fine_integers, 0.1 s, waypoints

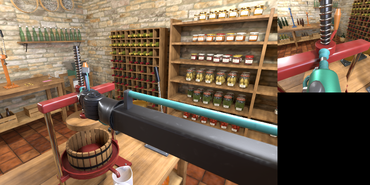R 988 865 1219, 92 38 2, 37 -90 23, 0. Camera 355 717 1403, 94 -12 -32, -14 -99 -2
98766,86547,121938,-20203,-6543,-21561,0

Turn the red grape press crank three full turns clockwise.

98586,87374,121927,-20936,-5458,-22094,0
